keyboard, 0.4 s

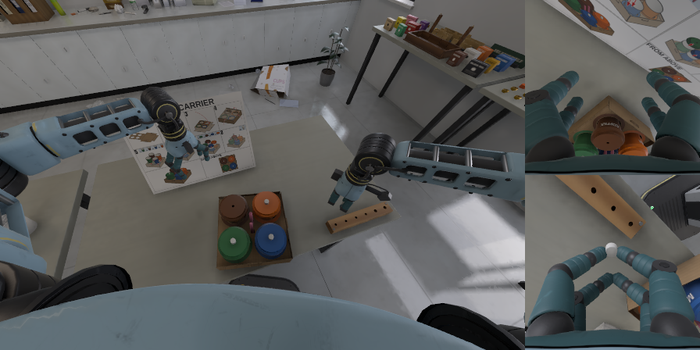R 237 511 246, 1 100 0, -55 0 -84, 9, tips 19 -13 130, 19 12 131, -19 6 128, -19 -5 128. L -236 480 365, 0 100 0, 63 0 77, 79, tips 19 48 131, 19 -47 131, -19 -48 131, -19 48 131. Base. Head 6 56. Camera 632, 0 83 55, 100 0 0

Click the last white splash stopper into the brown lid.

R> a94 r22 s1 x9 index 0 -1 0 middle 0 -1 0 ring 0 1 0 L> x1
